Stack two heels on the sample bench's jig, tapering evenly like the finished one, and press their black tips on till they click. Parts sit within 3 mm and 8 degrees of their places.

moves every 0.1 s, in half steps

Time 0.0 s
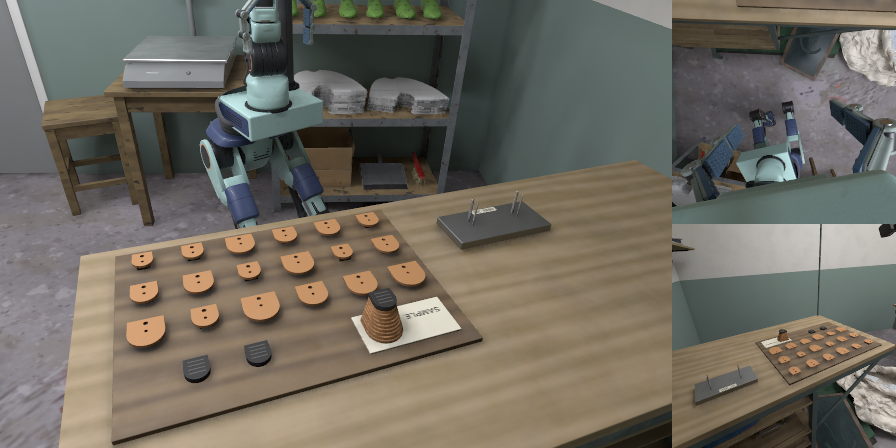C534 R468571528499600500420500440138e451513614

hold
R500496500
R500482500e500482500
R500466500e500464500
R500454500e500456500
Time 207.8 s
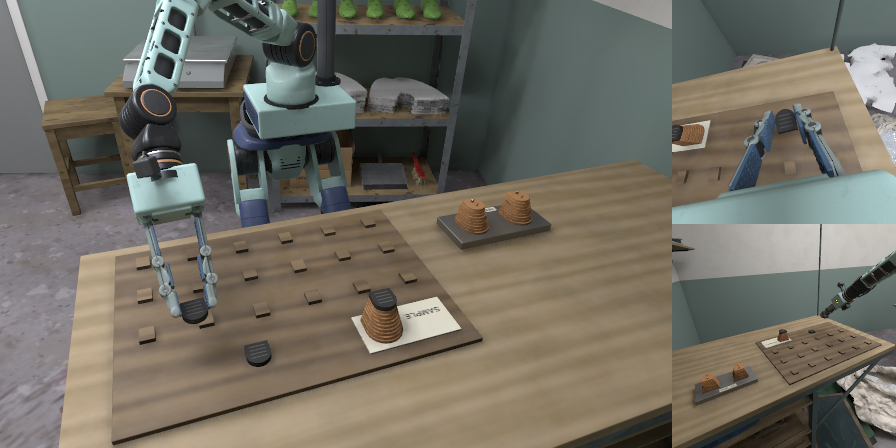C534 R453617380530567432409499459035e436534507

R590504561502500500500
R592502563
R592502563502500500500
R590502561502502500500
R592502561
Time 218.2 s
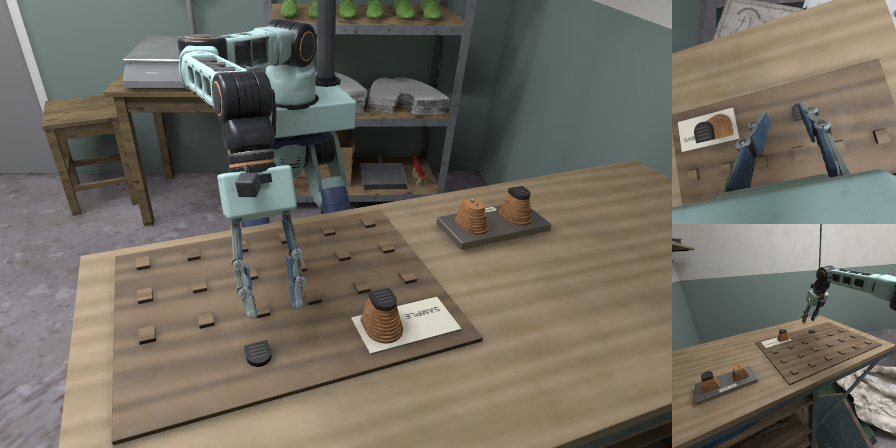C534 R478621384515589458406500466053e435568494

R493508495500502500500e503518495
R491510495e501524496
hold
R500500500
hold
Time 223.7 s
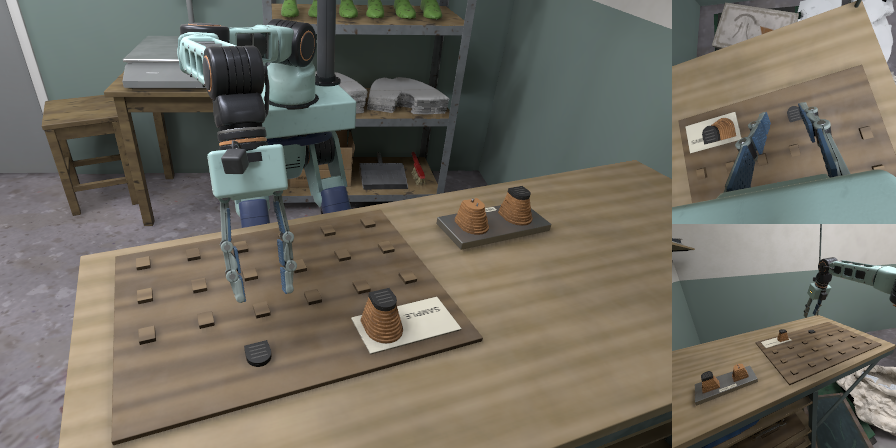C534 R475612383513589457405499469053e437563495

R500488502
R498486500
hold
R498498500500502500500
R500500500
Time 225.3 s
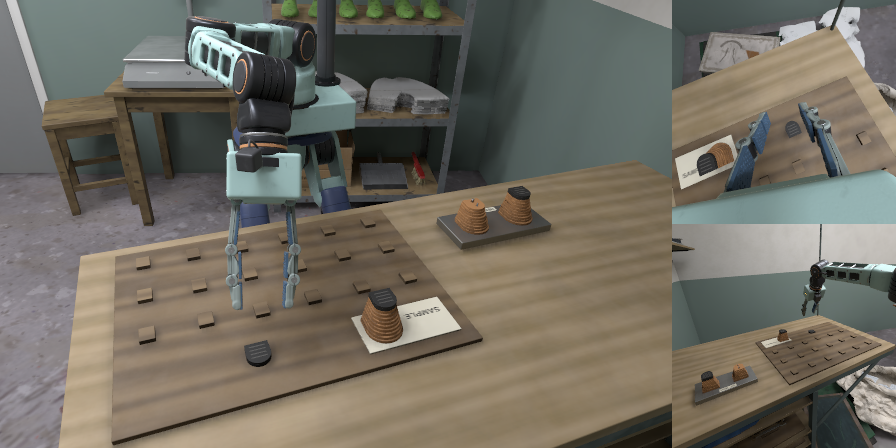C534 R476612376501584446402491484053e439560494

R518502471476516504500e508484501
R524502470474514502500e510486501
R530502471471512498500e512484498
R533500475471508494500e509478503
R535502479472506490500e510478502
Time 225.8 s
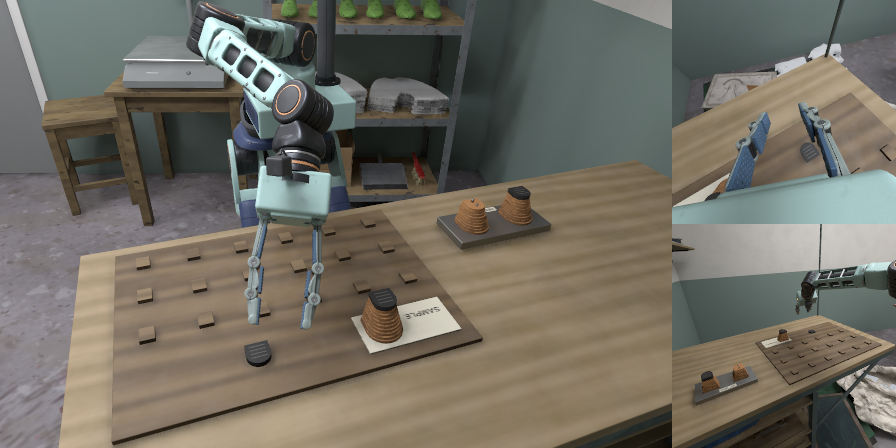C534 R483612368493568427401488499053e442555494

R534504485476504485500e511474504
R527506492479502481500e507466509
R512504498482502476500e504458514
R490498503488504471500e501450520
R465492507495506466500e498442527
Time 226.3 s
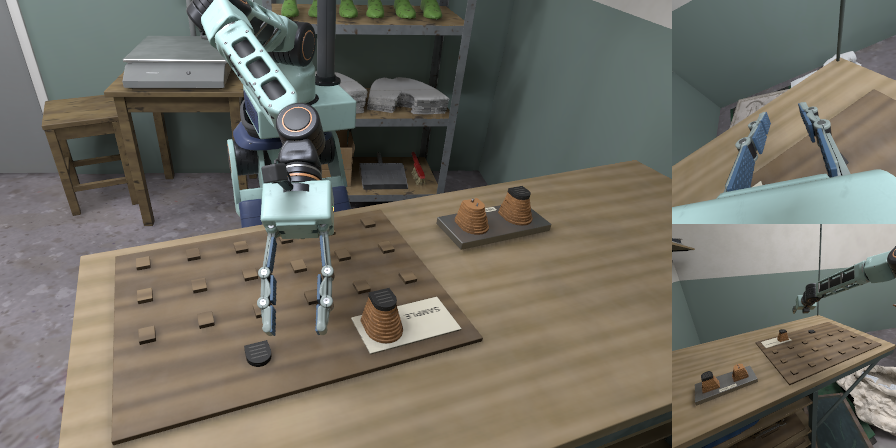C534 R486613366503553415401511504053e445545497

R439482509498510462500e496438531
R417472510500514460500e497434537
R408464510502514461500e503438536
R414460505505508465500e510450529
R443470498507496477500e520470513
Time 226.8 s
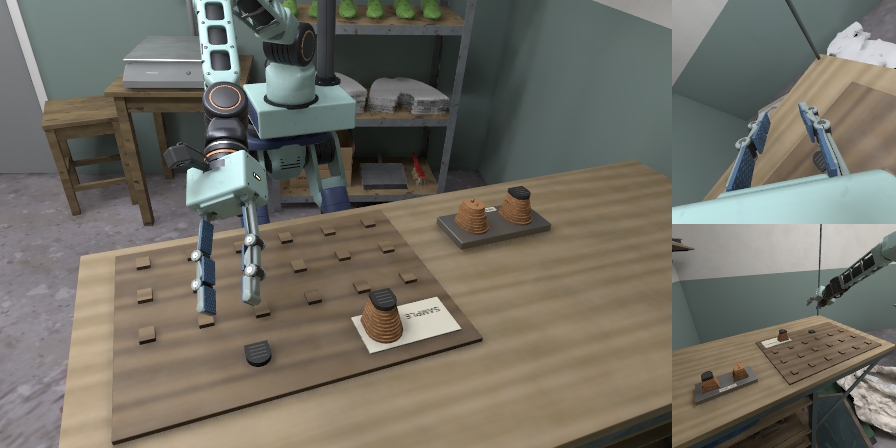C534 R465604368513551415411543512053e444530506

R479488493509482491500e530492496
R514512496513470504500e538512480
R532534499517462518500e540528472
R542550508520460525500
R537558517521462531500
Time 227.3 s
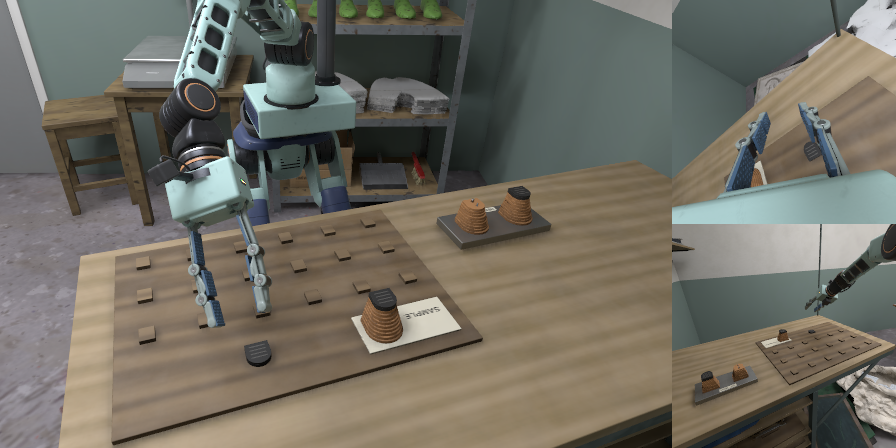C534 R469610368530564429407535493053e453534501

R530560522523466533500
R520556525523472533500
R510550527521476533500
R502538526519480530500
R497530523518486526500
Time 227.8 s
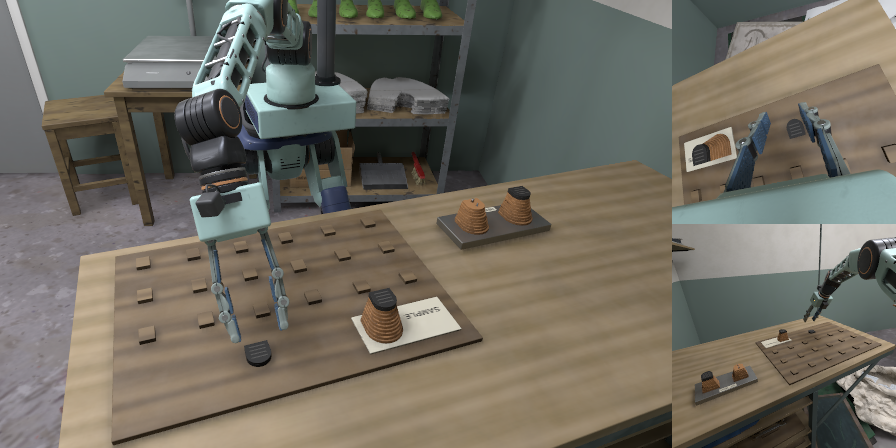C534 R473624376522586453405509471053e464543494

R495522519513490522500
R496514515511492517500
R497508509506496511500
R499504504
hold
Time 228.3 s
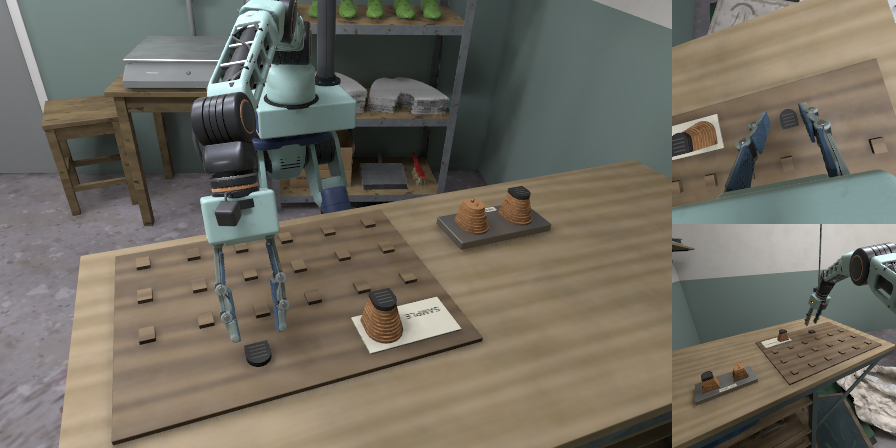C534 R472627378514590460406500467053e469546493

hold
R500500500502500500500
hold
R498514498
R497536496500500502500
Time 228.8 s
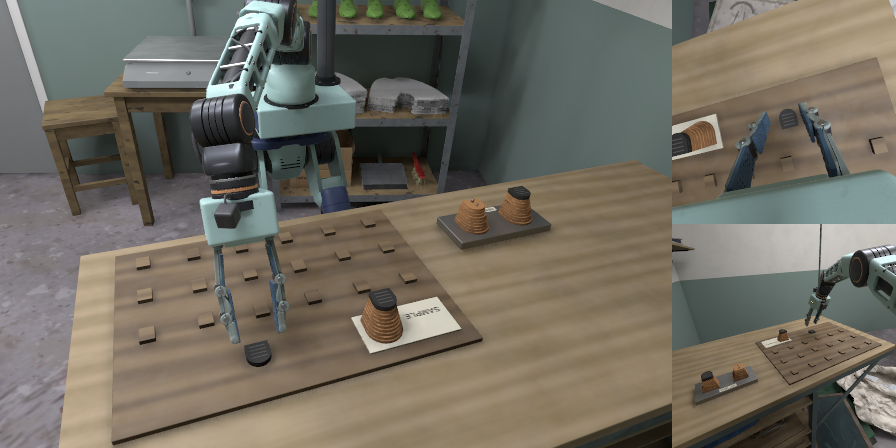C534 R472629378514591460406500467053e469547492

R497548496
R499540496500498500500
R500528498
R500524500
R502518500
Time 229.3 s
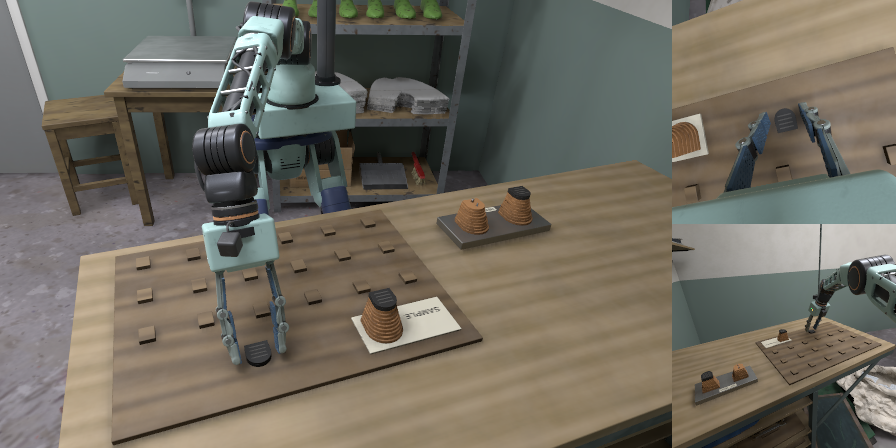C534 R472638378514591461406500466053e468553491

R500510500
R500504500
hold
hold
R500500500500500500476
hold
